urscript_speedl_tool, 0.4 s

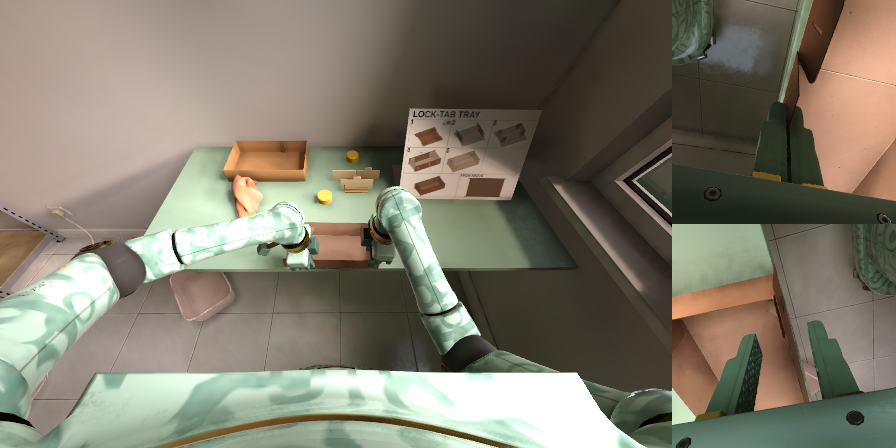R 94 542 283, -11 99 4, -2 4 -100, 36. L -74 594 288, 18 98 2, 2 -3 100, 0. Base. Head 0 54. Camera 1393, 0 81 58, 100 0 0

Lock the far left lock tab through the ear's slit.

speedl(in_tool([0.007, 0.000, 0.065, 0.00, 0.00, 0.00]), a=5) # right
rq_move(224) # right
speedl(in_tool([0.000, 0.000, 0.000, 0.00, 0.00, 0.00]), a=5) # left
rq_move(255) # left
set_base([0.000, 0.000, 0.000])
set_head([0.00, 0.00])
